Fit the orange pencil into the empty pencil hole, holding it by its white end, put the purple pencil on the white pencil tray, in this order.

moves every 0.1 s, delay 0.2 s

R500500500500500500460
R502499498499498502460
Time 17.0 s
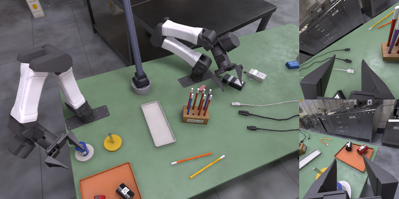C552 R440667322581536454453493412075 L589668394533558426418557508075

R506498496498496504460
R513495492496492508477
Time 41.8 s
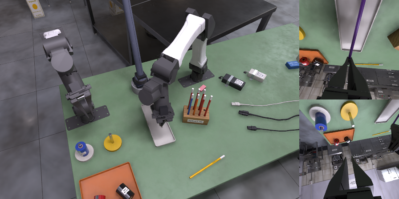C552 R450647349542564435584500554014 L516681359511590458599494514007

L499528498
L499523500
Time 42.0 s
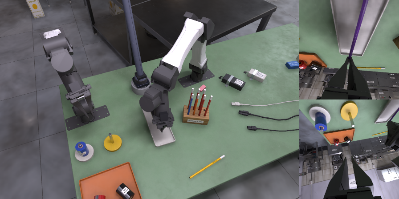C552 R450647349542564435584500554014 L517687357512590458599494514007

L500518501
L500513501
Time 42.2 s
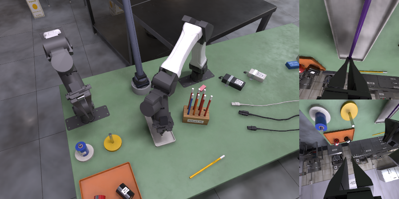C552 R450647349542564435584500554014 L516693357512590458599494514007

hold
hold
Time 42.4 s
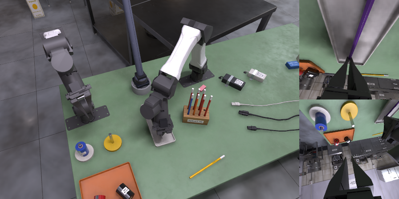C552 R450647349542564435584500554014 L516696357512590458599494514007

L499501500500500500519
L499499500
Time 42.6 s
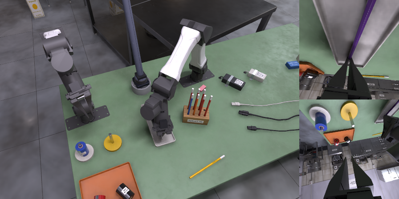C552 R450647349542564435584500554014 L517697357512590458599494514007

L500496500
L500492500
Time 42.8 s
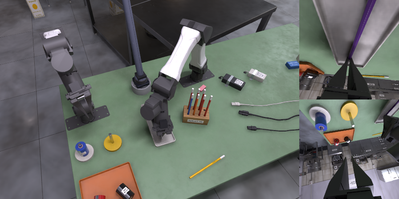C552 R450647349542564435584500554014 L516697357512590458599494514011

L500484501500499501500
L501476501499497502500
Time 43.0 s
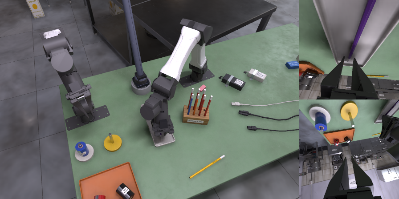C552 R450647349542564435584500554014 L516697357512590458599494514026

L503470502498494505500
L506467503496490508500
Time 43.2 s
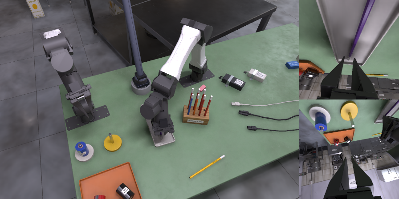C552 R450647349542564435584500554014 L517694357512590458599494515026

L509465505494485512500
L511465506493481514500
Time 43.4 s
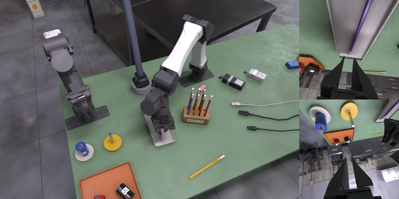C552 R450647349542564435584500554014 L517689357511590458598497518026

L512467507493480514500
L511472507494482513500
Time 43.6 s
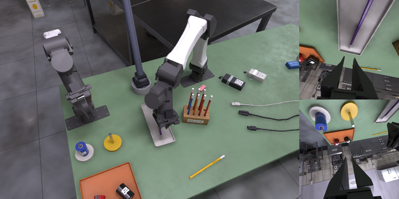C552 R450647349542564435584500554014 L519682357508589455596504527026

L509478505495486510500
L507485504497490507500
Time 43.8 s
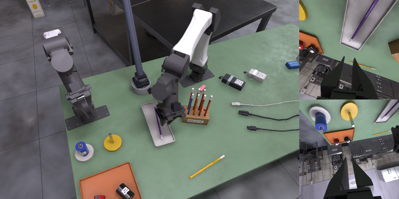C552 R450647349542564435584500554014 L521676358506587452591515539026

L504492503
hold
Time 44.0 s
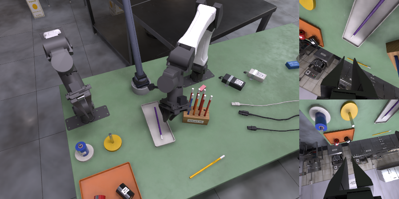C552 R450647349542564435584500554014 L522672359505586449585523547026

hold
hold
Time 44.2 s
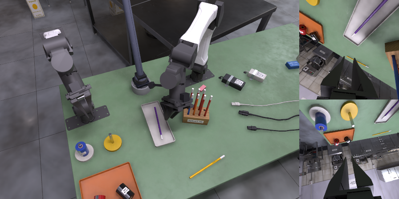C552 R450647349542564435584500554014 L523670360504585448583526550026

hold
hold
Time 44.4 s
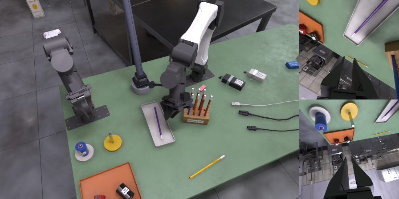C552 R450647349542564435584500554014 L523670360504585448582526550026

hold
hold
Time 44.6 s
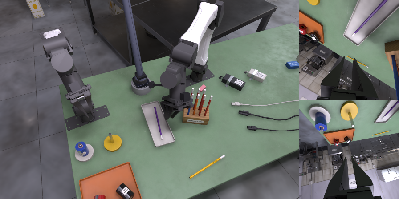C552 R450647349542564435584500554014 L523670360504585448582526550026

hold
hold
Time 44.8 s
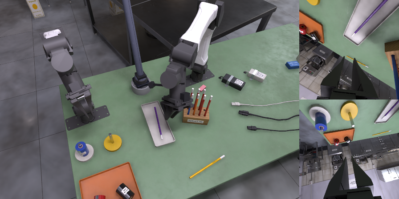C552 R450647349542564435584500554014 L523670360504585448582526550026

hold
hold
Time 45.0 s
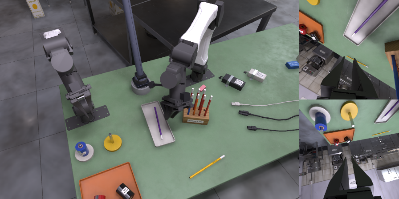C552 R450647349542564435584500554014 L523670360504585448582526550026

done
